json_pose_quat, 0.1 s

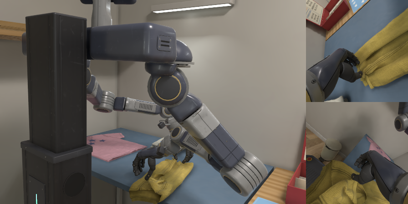R 268 26 38, -3 20 -98, -18 96 21, 28, tips 15 26 124, 21 68 125, 4 68 125, -12 69 121, -28 71 109. L 537 18 29, 1 14 -99, -18 97 13, 26, tips 15 -26 124, 21 -67 125, 4 -67 125, -13 -68 122, -28 -70 110. Base. Camera -479 -601 484, 78 61 -16, 62 -78 4
{"right": {"position": [0.268, 0.026, 0.038], "rotation": [0.007, 0.089, -0.991, -0.104], "gripper": 0.028, "thumb": [0.015, 0.026, 0.124], "index": [0.021, 0.068, 0.125], "middle": [0.004, 0.068, 0.125], "ring": [-0.012, 0.069, 0.121], "little": [-0.028, 0.071, 0.109]}, "left": {"position": [0.537, 0.018, 0.029], "rotation": [0.013, -0.090, 0.994, 0.068], "gripper": 0.026, "thumb": [0.015, -0.026, 0.124], "index": [0.021, -0.067, 0.125], "middle": [0.004, -0.067, 0.125], "ring": [-0.013, -0.068, 0.122], "little": [-0.028, -0.070, 0.110]}, "base": [0.000, 0.000, 0.000]}

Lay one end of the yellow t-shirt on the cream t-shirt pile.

{"right": {"position": [0.268, 0.026, 0.035], "thumb": [0.015, 0.025, 0.124]}, "left": {"position": [0.537, 0.018, 0.026], "little": [-0.028, -0.069, 0.110]}}
